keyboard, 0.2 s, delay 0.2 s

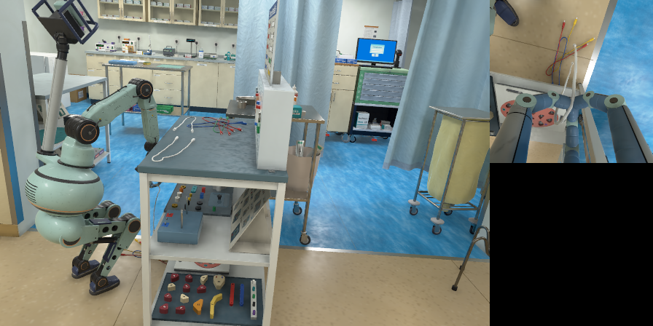R -485 897 2035, 0 100 1, 30 -1 95, 0, tips 0 -9 132, 6 5 133, -4 4 132. Base. Camera 1336, 2 33 94, 100 -7 0

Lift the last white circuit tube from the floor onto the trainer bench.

> a2 r11 w3 q1
